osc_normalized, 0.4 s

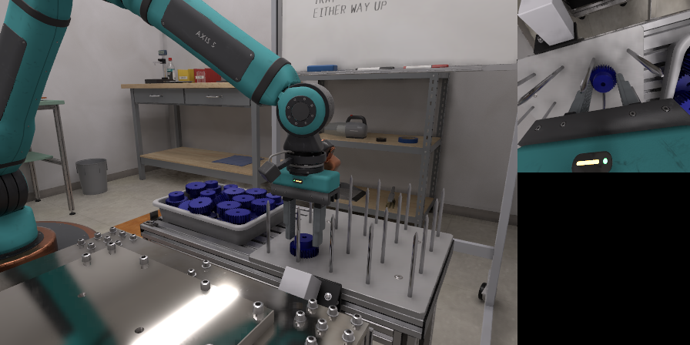R 872 -37 33, 0 0 -100, -94 33 0, 44. Camera 960 -615 300, -27 93 -25, 96 28 -1

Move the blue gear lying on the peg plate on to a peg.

[0.001, 0.001, 0.046, 0.000, 0.000, 0.000, 0.53]
